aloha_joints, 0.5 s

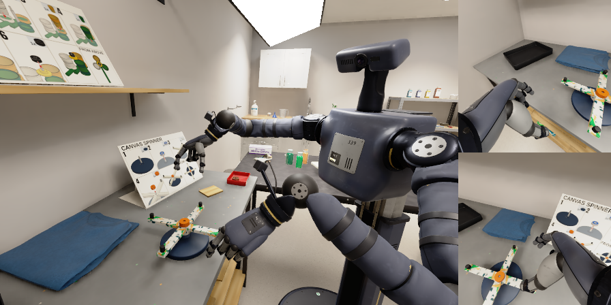R joints 79 47 -68 107 49 -84 103, 622 -183 237, 26 39 -88, 79 -61 -4, 85, tips 15 -3 124, 24 97 125, 6 97 125, -10 40 66, -21 40 59. L joints 40 37 -35 117 33 -82 77, 569 141 152, 17 -47 -87, -94 -34 0, 55, tips 15 1 125, 15 -94 125, 6 -44 74, -10 -40 66, -22 -39 60. Torso joints 714. Camera 694 555 512, -28 -92 -28, -96 28 2
[0.689, 0.651, -0.617, 2.049, 0.571, -1.434, 1.349, 0.57, 0.015, 0.001, 0.125, 0.015, -0.094, 0.125, 0.006, -0.044, 0.074, -0.010, -0.040, 0.066, -0.022, -0.039, 0.060, 1.382, 0.812, -1.195, 1.868, 0.853, -1.460, 1.798, 0.89, 0.015, -0.003, 0.124, 0.024, 0.097, 0.125, 0.006, 0.097, 0.125, -0.010, 0.040, 0.066, -0.021, 0.040, 0.059, 0.714]

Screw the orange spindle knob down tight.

[0.690, 0.651, -0.618, 2.050, 0.569, -1.436, 1.350, 0.57, 0.015, 0.001, 0.124, 0.015, -0.095, 0.125, 0.006, -0.044, 0.074, -0.010, -0.040, 0.066, -0.021, -0.039, 0.060, 1.364, 0.865, -1.167, 1.893, 0.878, -1.401, 1.765, 0.88, 0.015, -0.003, 0.124, 0.024, 0.097, 0.125, 0.007, 0.096, 0.125, -0.010, 0.040, 0.066, -0.022, 0.040, 0.059, 0.714]
